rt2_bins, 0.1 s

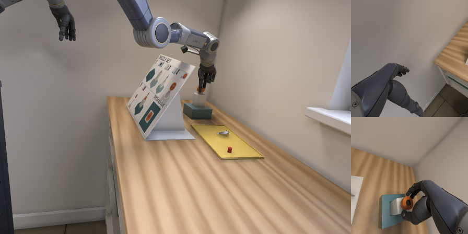R 674 -340 978, 0 0 -100, 98 20 0, 40, tips 15 19 124, 24 75 126, 7 74 126, -10 40 60, -21 40 54. L 386 199 1132, 0 0 -100, -91 -42 0, 96, tips 15 12 123, 21 -106 124, 4 -106 125, -13 -107 122, -28 -104 102. Base. Camera -421 -699 1184, 88 38 -30, 43 -90 12

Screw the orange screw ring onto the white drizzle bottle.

0 128 128 128 128 128 95 144 128 128 128 128 128 128 128 128 128 128 128 128 128 128 128 128 128 128 128 128 128 0 128 128 128 128 128 128 128 128 128 128 128 128 128 128 128 128 128 128
